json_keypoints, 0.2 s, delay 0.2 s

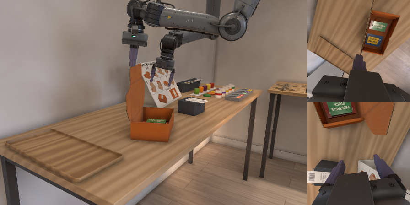R 314 -219 187, 19 -7 -98, 91 -36 21, 86. L 491 19 307, 10 -3 -99, -93 36 -11, 0. Base. Camera 621 1049 402, -20 -95 -24, -98 21 2
{"right": {"points": [290.8, -210.6, 304.9, 265.8, -200.2, 176.5, 362.4, -238.5, 198.5]}, "left": {"points": [479.4, 22.9, 426.3, 482.1, 22.3, 305.9, 500.7, 15.1, 308.0]}, "base": [0.0, 0.0, 0.000]}

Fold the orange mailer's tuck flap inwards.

{"right": {"points": [290.3, -210.8, 304.6, 265.2, -200.4, 176.3, 361.9, -238.6, 198.2]}, "left": {"points": [458.7, 30.6, 417.2, 461.0, 30.2, 296.8, 479.8, 22.9, 298.9]}, "base": [0.0, -0.1, 0.000]}
